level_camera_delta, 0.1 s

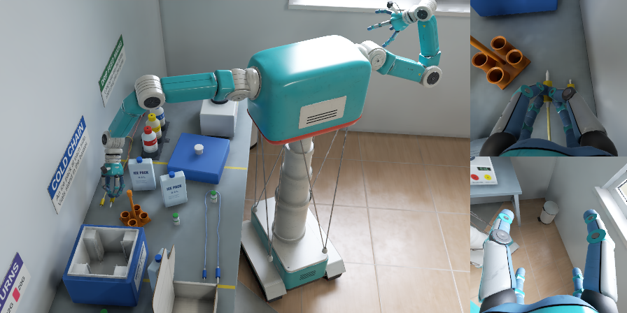R 621 1074 1858, -56 67 49, 80 29 52, 126, tips 0 -73 123, 72 0 123, 0 72 123, -72 0 123. L -469 1437 1241, -4 77 -64, -78 -42 -46, 6, tips 0 3 121, 7 0 121, 0 -17 122, -14 0 122. Base. Camera 1485, 0 70 71, 100 0 0

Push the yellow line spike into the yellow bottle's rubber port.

R500500500500500500500r500500500 L500498500500500500494t500488492i482500488m500520489r518500490 B500500500
